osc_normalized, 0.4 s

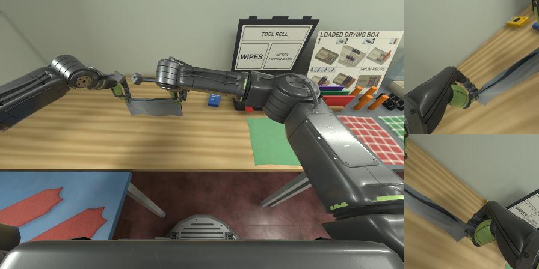R 579 102 126, 15 0 -99, 99 0 15, 0, tips 16 32 123, 21 45 124, 4 43 124, -12 47 121, -27 86 110. L 584 315 128, 13 -2 -99, -99 6 -13, 0, tips 16 -35 124, 21 -49 125, 8 -50 125, -12 -47 122, -28 -49 109. Base. Head 0 52. Camera 98 3 504, 61 0 -79, 0 -100 0

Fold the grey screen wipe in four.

[0.208, -0.069, 0.014, -0.006, -0.076, 0.035, 1.00, 0.000, 0.000, 0.000, 0.000, 0.000, 0.000, 0.000, 0.000, 0.000, 0.000, 0.000, 0.000, 0.000, 0.000, 0.000, 0.176, -0.068, 0.016, -0.002, -0.074, 0.048, 1.00, 0.000, 0.000, 0.000, 0.000, 0.000, 0.000, 0.000, 0.000, 0.000, 0.000, 0.000, 0.000, 0.000, 0.000, 0.000, 0.000, 0.000, 0.000, 0.000, 0.000]
